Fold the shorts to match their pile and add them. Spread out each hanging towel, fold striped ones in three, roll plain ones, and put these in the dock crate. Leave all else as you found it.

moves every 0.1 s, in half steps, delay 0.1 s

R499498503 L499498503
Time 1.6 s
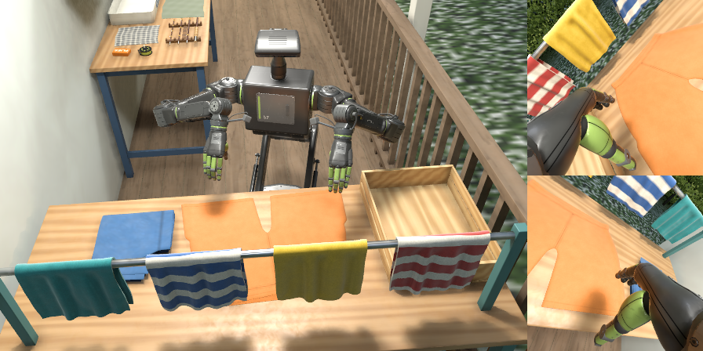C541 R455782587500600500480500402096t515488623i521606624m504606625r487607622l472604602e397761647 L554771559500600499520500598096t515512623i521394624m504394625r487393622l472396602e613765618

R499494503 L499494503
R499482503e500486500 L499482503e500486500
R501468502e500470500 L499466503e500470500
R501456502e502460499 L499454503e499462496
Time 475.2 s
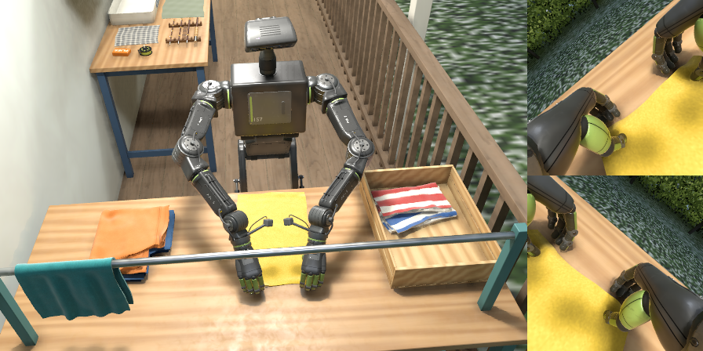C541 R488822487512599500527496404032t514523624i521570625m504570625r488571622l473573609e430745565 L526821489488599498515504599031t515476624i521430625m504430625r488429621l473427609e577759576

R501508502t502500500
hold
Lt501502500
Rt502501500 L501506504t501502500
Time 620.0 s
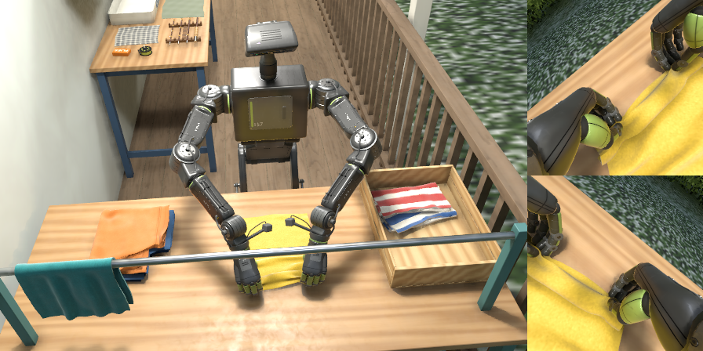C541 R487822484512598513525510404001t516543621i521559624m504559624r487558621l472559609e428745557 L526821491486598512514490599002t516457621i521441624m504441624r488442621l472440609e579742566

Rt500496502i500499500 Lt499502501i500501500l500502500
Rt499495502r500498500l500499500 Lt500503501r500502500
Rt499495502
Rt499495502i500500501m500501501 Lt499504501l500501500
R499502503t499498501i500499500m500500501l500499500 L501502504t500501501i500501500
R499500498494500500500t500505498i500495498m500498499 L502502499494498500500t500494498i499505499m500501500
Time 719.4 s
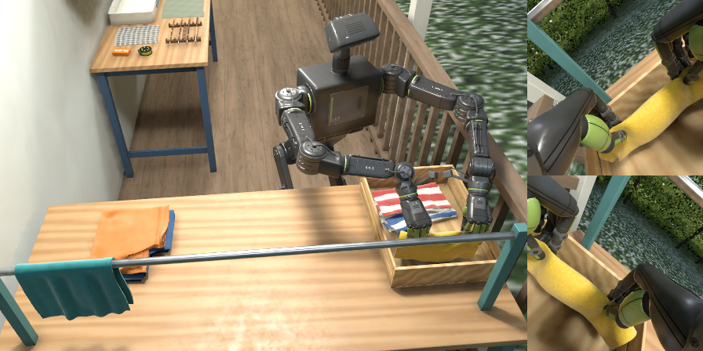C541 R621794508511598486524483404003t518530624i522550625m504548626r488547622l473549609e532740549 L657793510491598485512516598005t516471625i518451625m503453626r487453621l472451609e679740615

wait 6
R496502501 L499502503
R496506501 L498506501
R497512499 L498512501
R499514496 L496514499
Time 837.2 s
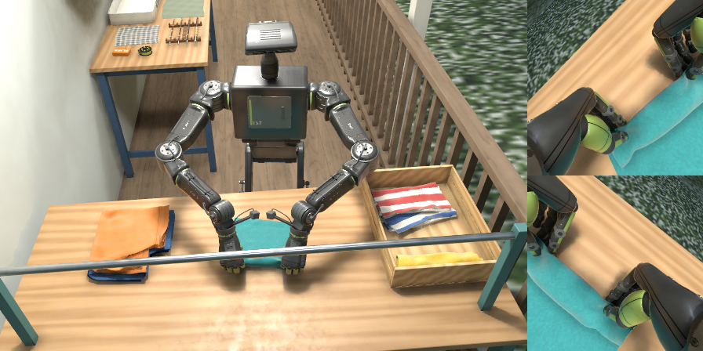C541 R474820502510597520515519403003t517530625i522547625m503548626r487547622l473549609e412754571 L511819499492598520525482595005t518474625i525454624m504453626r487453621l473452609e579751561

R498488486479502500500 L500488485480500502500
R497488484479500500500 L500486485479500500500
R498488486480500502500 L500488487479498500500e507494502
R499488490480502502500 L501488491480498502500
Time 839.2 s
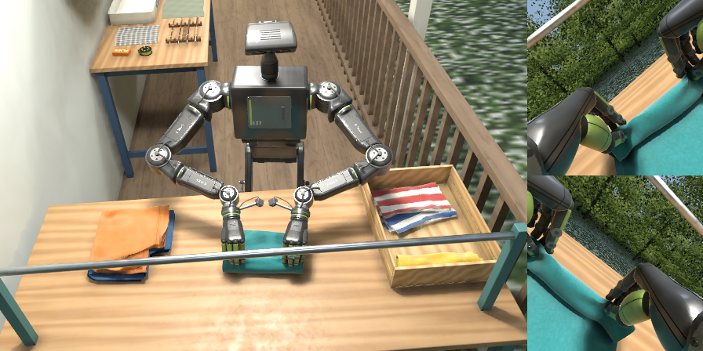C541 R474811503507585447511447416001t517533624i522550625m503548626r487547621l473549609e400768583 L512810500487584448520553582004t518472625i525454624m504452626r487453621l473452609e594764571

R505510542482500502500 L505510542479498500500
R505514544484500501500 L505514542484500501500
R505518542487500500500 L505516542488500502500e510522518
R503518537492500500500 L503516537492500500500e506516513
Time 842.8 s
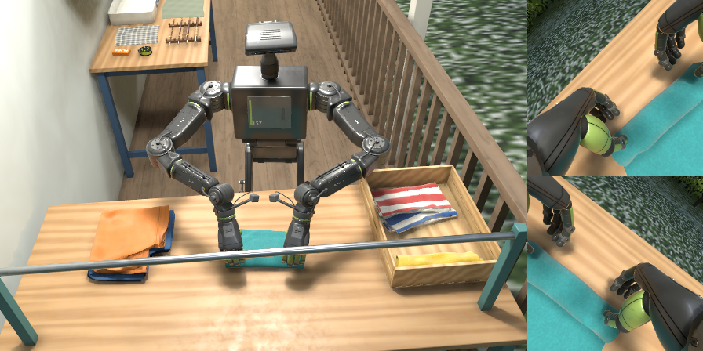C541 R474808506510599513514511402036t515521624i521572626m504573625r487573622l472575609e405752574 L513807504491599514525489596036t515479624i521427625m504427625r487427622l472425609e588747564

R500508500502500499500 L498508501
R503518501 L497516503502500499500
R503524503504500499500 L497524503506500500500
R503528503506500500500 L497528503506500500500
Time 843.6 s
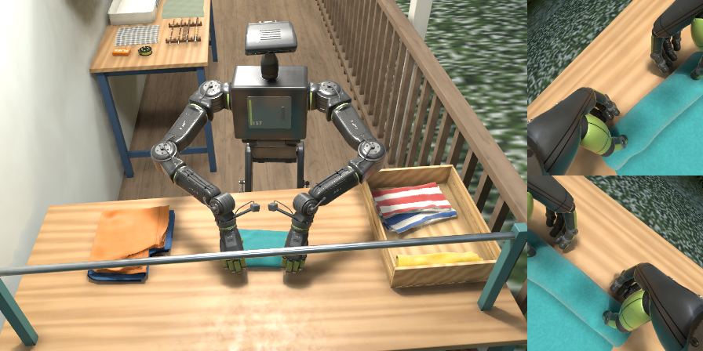C541 R475819506511597520515519403036t515521624i521572626m504573625r487573622l472575609e409757573 L512818505491597522525481595036t515479624i521427625m504427625r487427622l472425609e584753563

R501530504 L499530504
R501530504t500501500 L499528504
R499526504 L501522504
R499524503t501504501m500500501 L501520502
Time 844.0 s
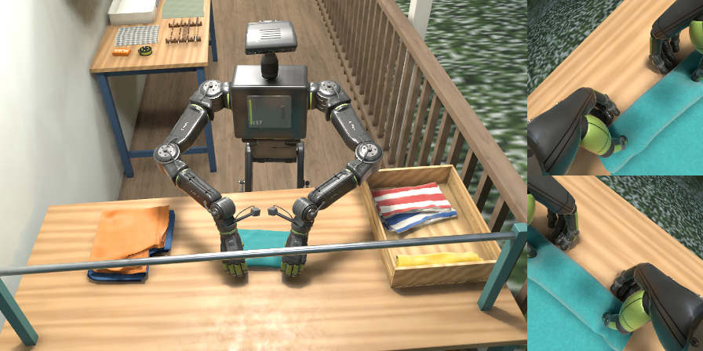C541 R475822506511597522516520403039t514518624i521572626m504572625r487572622l472575609e411758573 L512820505491597523525480595036t514479624i521427625m504427625r487427622l472425609e582755563

R499520503 L501518502
R497516503t501506500r500501500 L503514501
R497514503
R497514503t501507500m500502501 L503512503
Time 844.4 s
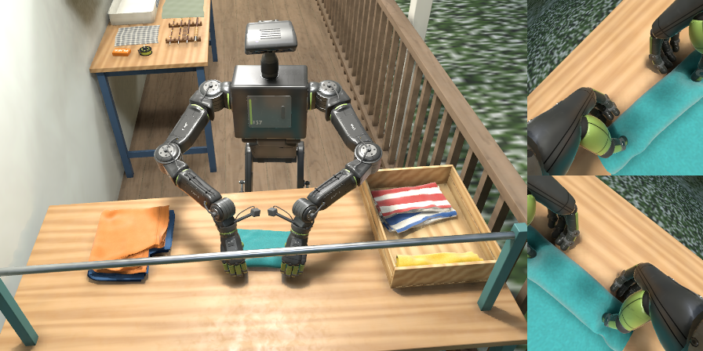C541 R475821506511597523516521403038t515518625i521572626m504571625r487573622l472575609e411758572 L512820504491597524525479595038t515480624i521427625m504428625r487427622l472425609e582755563

R497512503t501508500 L501510504t501497500
R497510503 L501510504
Rt501508499 L501508504
R498510501t501509499 Lt501496500
Rm500502500
Rt501509499
Rt501510498
Lt500496500
Rt501510498
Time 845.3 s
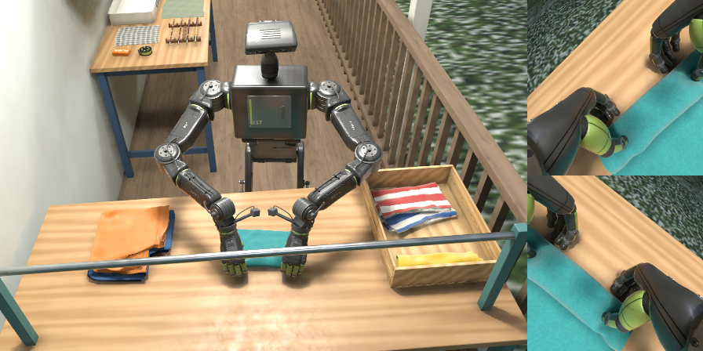C541 R475821506511597523516521403037t516520625i521572626m504573625r487573622l472575609e411758572 L512820504491597523525479595037t515480624i521427625m504428625r487427622l472425609e582755563

Rt500509499
Lt500495500
R497510503t499501500i500494500m500495500r500495500l500496500 L501510502502500499500t500499500i500503501m500505500r500506500l500505500
R497510505501500502500t499499500 L503510501506500498500
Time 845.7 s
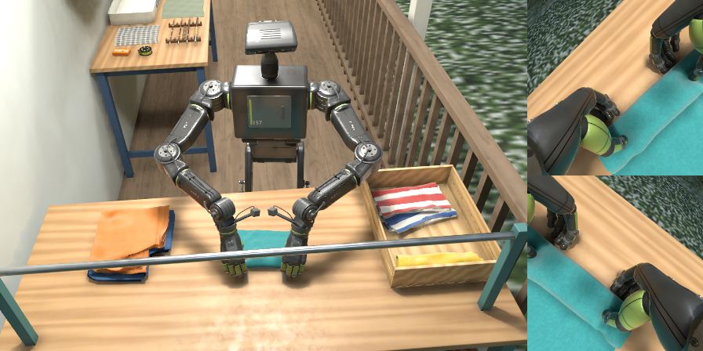C541 R475821506511597523516521403033t516522624i521569626m504571625r487570622l472573609e411758573 L512820504491596525525478594035t515480625i521429626m504430625r487430622l472428609e581755562

R495512506503500501500i500494500m500495500r500495500l500495500 L503510503508500498500i500504500m500505500r500506500l500505500
R495512506506500500500i500494500m500495500r500495500l500495500 L502510506510500499500t500499500i500507500m500505500r500506500l500505500
R495510506509500501500t499499500i500494500m500495500r500495500l500495500 L502510506510502499500m500505500r500506500l500505500
R496510508509500501500i500494500m500495500r500495500l500494500 L502508506510502499500i500506500m500505500r500506500l500505500
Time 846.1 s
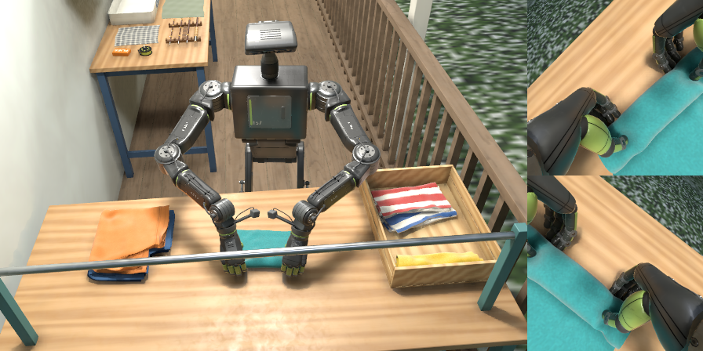C541 R474822506511595528516526405027t517521624i521563626m504564625r487564622l472567609e412758572 L512821504492594533526470592028t516479624i521435626m504436625r487437622l472434609e579755562

R496510508509500501500i500493500m500495500r500495500l500494500 L504508505510500499500i500507500m500505500r500506500l500505500
R496508508509500501500i500493499m500495500r500495500l500494500 L502508508508500500500i500506500m500505500r500506500l500505500
R498508507509500501500i500492499m500495500r500495500l501494500 L502506506510500497500i500507500m500505500r500506500l500505500
R497508505510500499500i500492499m500495500r500494500l501494500 L503506503510500497500i500507499m500505500r500506500l501505500
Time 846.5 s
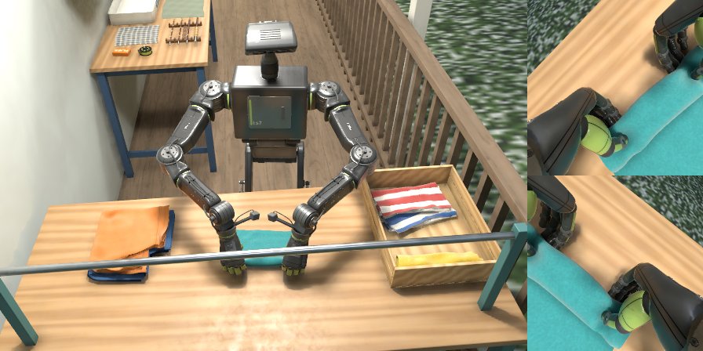C541 R474822506511594534515532406024t517519624i521558626m504559625r487559622l472560610e414758571 L512821505493592539525464590022t516479624i521441626m504442625r487444622l472440609e576755561

R497506503508498500500i500493499m500495500r500494500l500494500 L503506503508502500500i500507499m500505500r500506500l501505500
Ri500492499m500495500r500494500l500494500 Li500507499m500506500r500506499l500505500
Ri500492498m500495500r500494500l500494500 Li500506500m500506500r500506499l500505500
Rm500495500r500494500l500495500 Li500506499m500506500l500505500
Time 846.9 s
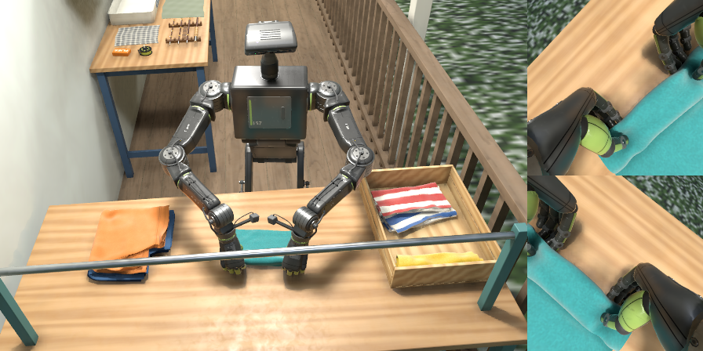C541 R474822506511592537516535408022t517516624i522552626m504554626r487552622l472552610e416758570 L512821505493590543526460588017t517480625i521448626m504448626r487451622l472446609e575755560

Rm500494500 Lt498495500i500504499m500502499l500505500
Rm500494500 Lt499485498i499506498m500503498
Rt498512499i499497499m500498499 Lt500476495i499510496m500505497
Rt499522497i498493497m500497497 Lt500471493i498513495m501508497
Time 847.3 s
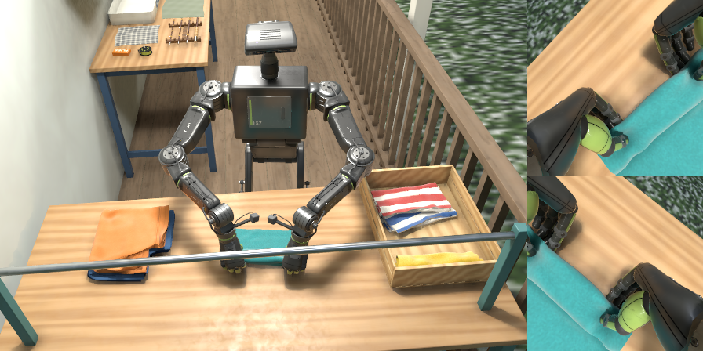C541 R474822506511592537516535408020t517515625i522550625m504550626r487548622l472549610e416758570 L512821505493590543526460588011t517477625i521451625m504450625r487453621l472451609e575755560

Rt500530494i498488495m501495496 Lt500473492
Rt500529493i498487495m501493497 Li499512494m501507497
Rt500527493i499488495m501493497 Lt501474492i501513494m500507497
Rt500526493i499488495m500493498
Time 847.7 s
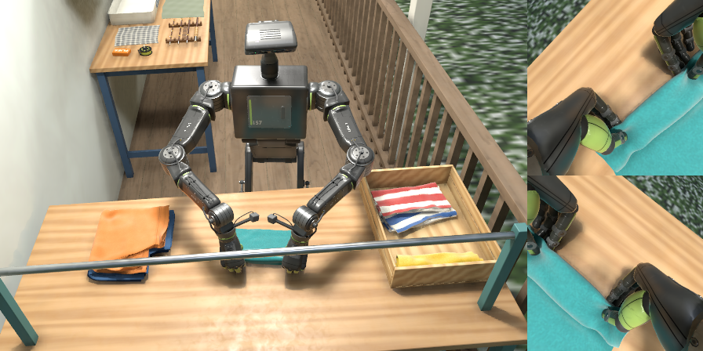C541 R474822507511592537516535408009t517523624i521547624m505548625r487548622l472549610e416758570 L512821505493590542526461588006t517473625i519452625m504453625r487453621l472451609e575755560

Rm500493498
Rt500527493i496491496 Lt500474492
Rt500528492
Ri499490495
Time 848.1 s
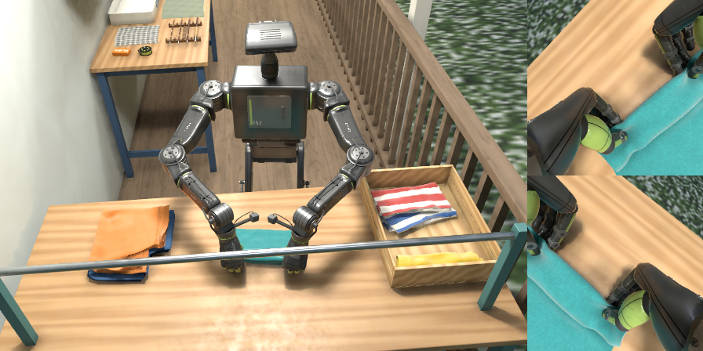C541 R474822507511592537517535408007t517524625i518545624m504546625r487548622l472549610e416758570 L512821505493590543526460588006t518473625i521452625m503453625r487453621l472451609e575755560

hold
hold
R496504501496502501500 L502502499496498499500
R497502497494502502500 L501498496491498499500
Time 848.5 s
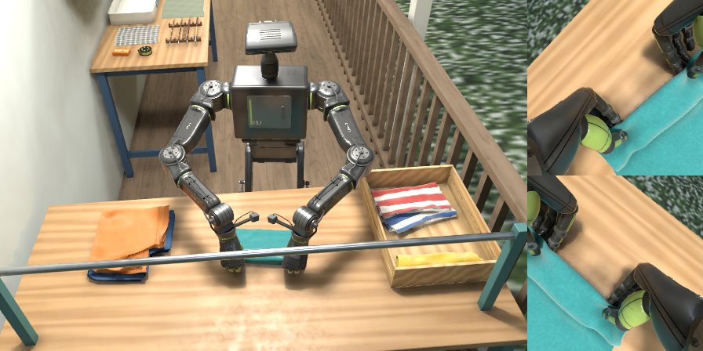C541 R474822507511592537516535408007t517525625i518546624m504546625r487548622l472549610e416758570 L512821505493591542526461589006t518473625i521452625m503453625r487453621l472451609e575755560

R499496490490502501500 L501494489485498500500
R499490484486502502500 L500488481479498500500
R498486482484502501500 L500486481477500501500
R497486484480500502500 L501486483477500501500
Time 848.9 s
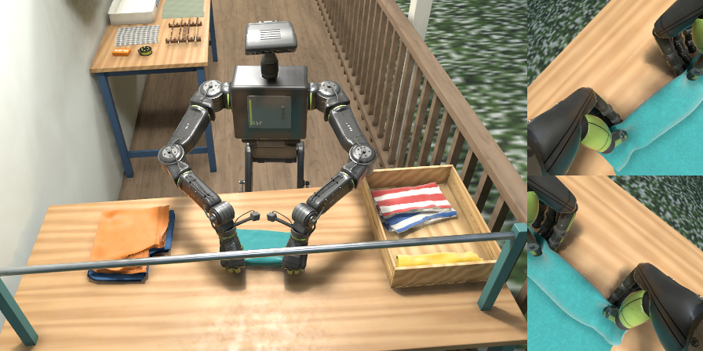C541 R474820503511595529515527405004t517528624i517547624m504547626r487548622l472549610e415757571 L512819501493595530525473593005t518472625i521452625m503453626r487453621l472451609e577754561

R498486486477500501500 L502488485477498501500i499513494
R498486486477502501500 L500486485477498501500
R498488486479502500500 L500486487478498503500e511492501
R498488488479502500500 L500488487478498503500
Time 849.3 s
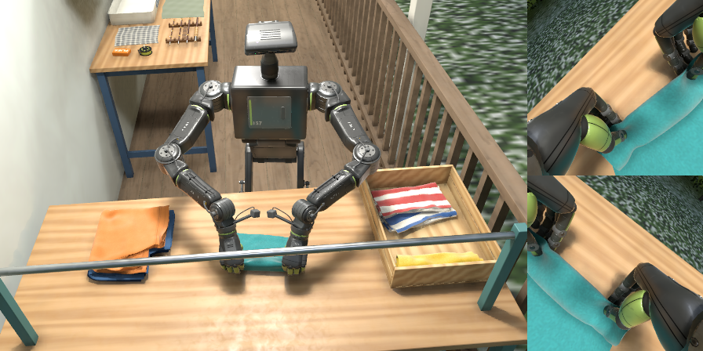C541 R474818499510599513514511402003t517529624i517548624m504547626r487548622l472549610e412757572 L512817496491599514524489596004t517471624i518450625m503452626r487453621l472451609e581753562

R499488490477502501500 L501488491479500500500
R498488494477500501500 L502488493479500500500
R499486496479500500500m501493496e487498506 L501486496478498503500
R499486496480502502500 L501486497478498503500
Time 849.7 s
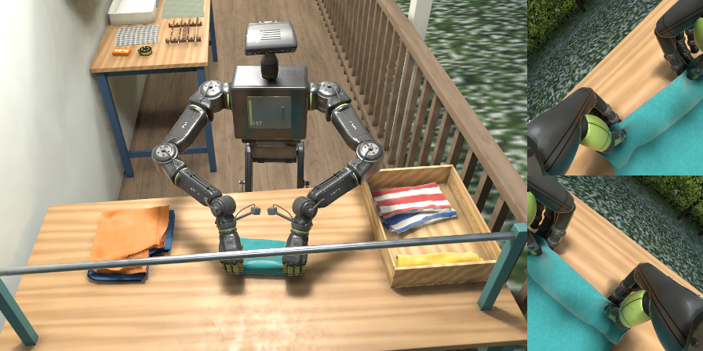C541 R474815496510599497513496401003t517530624i517548625m504547626r487548622l472549610e408758574 L512814494490599498524505597004t517470624i518450625m503452626r487453621l472451609e584753563

R499486496477502501500 L501488497479498500500
R498490501479502500500 L500488500479498500500
R497490505479502500500 L501490504479498500500
R500488506478500503500 L502490506479500500500
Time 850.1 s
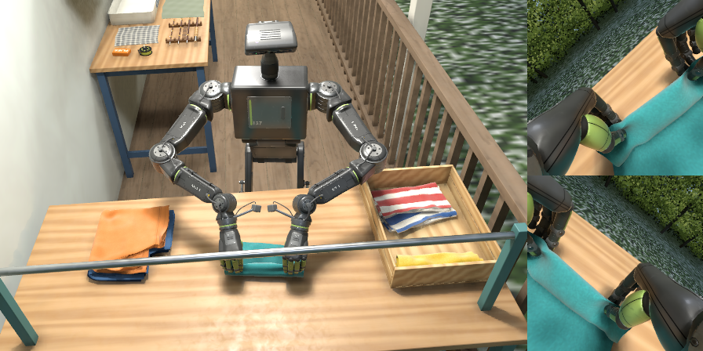C541 R474813495509598481512480403003t517530624i517548625m505547626r487548622l472549610e406760576 L512812493489598482522520595004t517470624i518450625m503452626r487453621l472451609e587755565

R501488510478500503500 L503490510478500503500
R500490513479502500500 L502490514478498503500
R501494516479502500500 L503492516479498500500
R502496518479502500500 L503494516479500500500
